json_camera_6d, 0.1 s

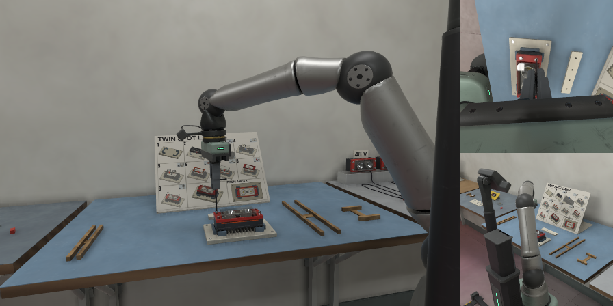R -40 88 733, 3 99 13, -35 -11 93, 4. Base. Camera 318, -3 -99 -13
{"arm": {"position": [-0.040, 0.088, 0.733], "rotation": [-0.936, 0.071, -0.344, -0.350, -0.108, 0.931], "gripper": 0.004}, "base": [0.000, 0.000, 0.000]}

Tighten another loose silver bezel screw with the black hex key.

{"arm": {"position": [-0.040, 0.086, 0.733], "rotation": [-0.995, 0.041, -0.091, -0.095, -0.123, 0.988], "gripper": 0.000}, "base": [0.000, 0.000, 0.000]}
